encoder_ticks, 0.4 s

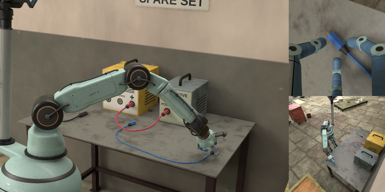R joints 40 59 71 77 30 78, 617 -412 35, 68 -2 -74, -74 3 -68, 43, tips 0 -30 147, 26 15 146, -26 15 147. Torso joints 285. Camera -904 -1107 840, 77 56 -32, 59 -80 2
2509,2715,2861,2922,2387,2941,43,0,-30,147,26,15,146,-26,15,147,285

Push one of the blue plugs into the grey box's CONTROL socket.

2507,2740,2851,2948,2382,2912,32,0,-23,147,20,12,146,-20,12,147,285
